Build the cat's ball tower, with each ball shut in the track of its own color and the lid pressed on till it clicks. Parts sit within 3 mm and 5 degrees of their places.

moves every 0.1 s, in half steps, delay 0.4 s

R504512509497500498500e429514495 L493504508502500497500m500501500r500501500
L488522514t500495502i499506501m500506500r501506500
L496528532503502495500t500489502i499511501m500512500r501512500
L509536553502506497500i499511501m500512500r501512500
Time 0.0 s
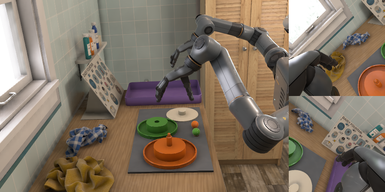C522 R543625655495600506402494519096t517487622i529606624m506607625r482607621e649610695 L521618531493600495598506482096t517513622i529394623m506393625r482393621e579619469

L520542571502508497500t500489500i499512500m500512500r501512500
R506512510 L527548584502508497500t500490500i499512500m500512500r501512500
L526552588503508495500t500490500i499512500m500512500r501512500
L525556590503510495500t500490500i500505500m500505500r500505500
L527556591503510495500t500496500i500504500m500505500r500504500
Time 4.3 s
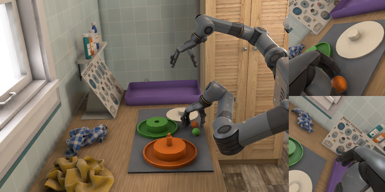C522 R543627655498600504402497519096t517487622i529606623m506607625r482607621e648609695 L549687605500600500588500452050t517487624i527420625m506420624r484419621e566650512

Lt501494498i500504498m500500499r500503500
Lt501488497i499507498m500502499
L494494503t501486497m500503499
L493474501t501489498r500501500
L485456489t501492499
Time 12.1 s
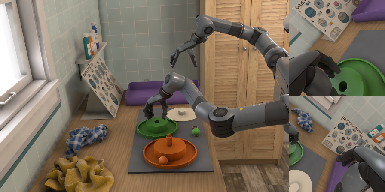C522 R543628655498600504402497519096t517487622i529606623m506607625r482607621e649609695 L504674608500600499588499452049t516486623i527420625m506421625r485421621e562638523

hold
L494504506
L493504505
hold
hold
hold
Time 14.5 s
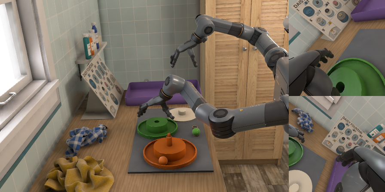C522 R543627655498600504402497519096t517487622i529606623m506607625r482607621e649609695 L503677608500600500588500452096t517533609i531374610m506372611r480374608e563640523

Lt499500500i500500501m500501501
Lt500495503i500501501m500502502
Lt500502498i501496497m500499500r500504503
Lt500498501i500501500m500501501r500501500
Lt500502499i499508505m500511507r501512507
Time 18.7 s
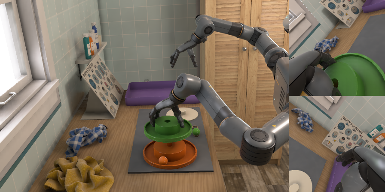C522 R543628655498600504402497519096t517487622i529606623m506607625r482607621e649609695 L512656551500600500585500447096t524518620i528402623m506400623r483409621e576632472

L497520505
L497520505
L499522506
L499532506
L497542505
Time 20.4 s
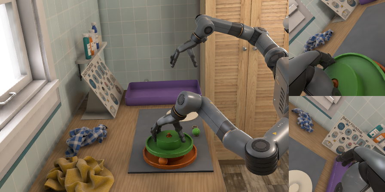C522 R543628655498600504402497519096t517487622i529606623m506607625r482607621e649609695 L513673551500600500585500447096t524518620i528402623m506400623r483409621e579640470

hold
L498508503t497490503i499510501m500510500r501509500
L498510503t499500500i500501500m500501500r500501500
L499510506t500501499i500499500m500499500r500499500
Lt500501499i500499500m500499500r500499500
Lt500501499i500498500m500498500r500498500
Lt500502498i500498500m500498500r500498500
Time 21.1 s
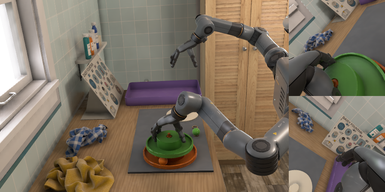C522 R543628655498600504402497519096t517487622i529606623m506607625r482607621e649609695 L513674551500600500585500447096t524518620i528402623m506400623r483408621e580640470

L498508503t497507496i501494501m500488498r499486500
L498502503t495511494i502483494m500485495r498480495
L501482507t495512491i502482491m500484493r498477491
L506466515t496509492i501487492
L525476537t497505494i501494496
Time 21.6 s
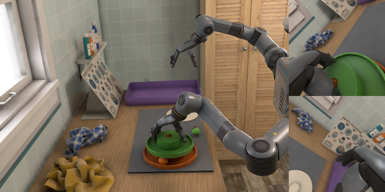C522 R543628655498600504402497519096t517487622i529606623m506607625r482607621e649609695 L513674551500600500585500447096t524521618i529398622m506397623r483405621e580640470

L549496560499498497500t497504497i500499499
L562514574t498502499e522500473
L566524578501496498500t499498502
L568528579t500499502
L568528579501498498500
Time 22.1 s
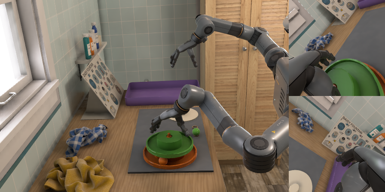C522 R543627655498600504402497519096t517487622i529606623m506607625r482607621e648609695 L518668555500600500585500448096t518529613i531380614m506379616r481380613e578638471

L567526577501496498500
L563524572
L549520560
L534518546499498497500
L515512527
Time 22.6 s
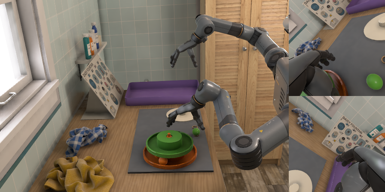C522 R543627655498600504402497519096t517487622i529606623m506607625r482607621e648610695 L537673575500600500587500450096t517528615i531380614m506379616r481380612e572644483

hold
hold
hold
L497504505
hold
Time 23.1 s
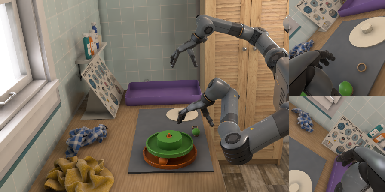C522 R543628655498600504402497519096t517487622i529606623m506607625r482607621e648610695 L548677587500600499587500452096t517528615i531380614m506379616r481380612e568649496

L497512505t500495502i499504504m500505504r501505504
L495528504t500489505i499510507m500511507r501511507
L495538502t500489505i499512508m500512508r501512507
L496538503t500490504i498514507m500512505r501513505
L495532504i499514505m500512503r501512503
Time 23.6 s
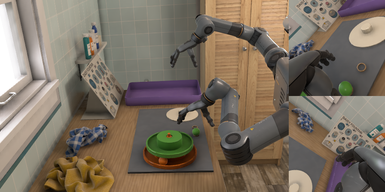C522 R543627655498600504402497519096t517487622i529606623m506607625r482607621e648610695 L548677586500600499587500451096t517528615i531380614m506379616r481380613e568649496

L497526505t500497501i499513502m500512501r501510501
L497518505t500499501i499510501m500511501r501511500
Lt500495502i499510499m500512500r501512500
L494506506t500490502i499511500m500512500r501512500
Lt500489502i499511500m500512500r501513500
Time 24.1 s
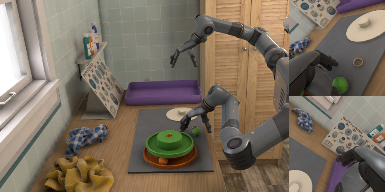C522 R543627655498600504402497519096t517487622i529606623m506607625r482607621e648610695 L548685586500600499587500451096t517514621i529399625m506397624r482398621e570653494

Lt499491501i499505500m500505500r500505500
Lt499489500i500505500m500505500r500505500
Lt500488500m500504500
L495504504t500489500
Lt500499500i500502500m500501500
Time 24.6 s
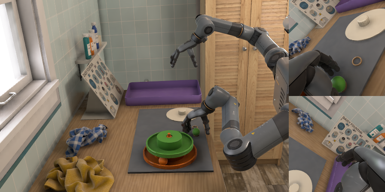C522 R543627655498600504402497519096t517487622i529606623m506607625r482607621e648610695 L548686586500600499587500451073t517504623i527415625m506415625r484416621e571654494

Lt500496500i500504500m500502500
L494504506t500496500i500501500m500500499
Li500502500m500501500
Lt500498500i500503500m500503500r500503500
Lt500494500i499508500m500509500r501508500
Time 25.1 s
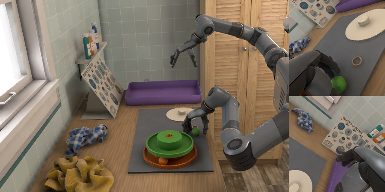C522 R543627655498600504402497519096t517487622i529606623m506607625r482607621e648610695 L548686586500600499587500451057t517492624i527419625m506419625r484418621e571654494

Lt500489500i499512500m500512500r501512500
Lt500488500i499512500m500512500r501512500
Lt500489500i499506500m500505500r501510500
Lm500501500r500505500
Lt500497499i500504499m500501499r500505500
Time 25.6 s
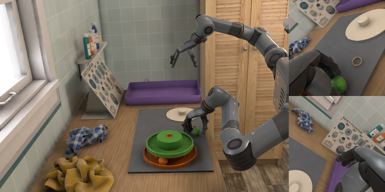C522 R543627655498600504402497519096t517487622i529606623m506607625r482607621e648610695 L548686586500600499587500451044t517486624i526426625m506425624r485423621e571654494

Lt501492498i499507498m500504499
L495502504t501489497i499509497m500505498
L493484501e525478418
L487462495t501486497i499509498m500506499r500503500e523466414
L475444479
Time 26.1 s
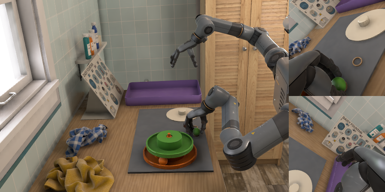C522 R543627655498600504402497519096t517487622i529606623m506607625r482607621e648610695 L548685586500600499587500451031t517479624i525432625m506431625r486436621e571654494

L461436462
L450440447
L440450435502500497500
L435460427
L435468424
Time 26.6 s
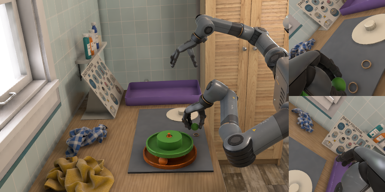C522 R543628655498600504402497519096t517487622i529606623m506607625r482607621e649609695 L544675582500600499587500451029t516478623i525434625m506432625r486440621e569648492

L433472423e580458382
L431476422e582458390
L431480422e579460404
L433486423
L433494423500500500500
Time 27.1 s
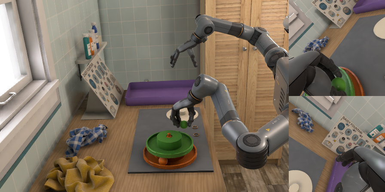C522 R543627655497600504402497519096t517487622i529606623m506607625r482607621e649609695 L529662562501600500587499451029t516478623i525434625m506432625r486440621e574639477

L437506428
L455528450t503486497m500506498
L473540474
L489534491
hold
